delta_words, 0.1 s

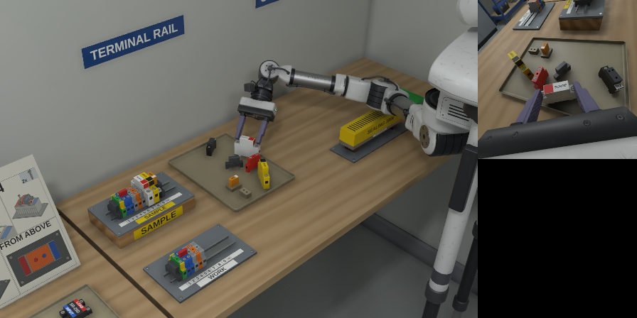R 25 1047 1609, -30 63 -72, -93 0 38, 58. Base. Camera 1975, 0 57 82, 100 0 0

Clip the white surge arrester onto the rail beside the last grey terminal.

R close 40 B500500500
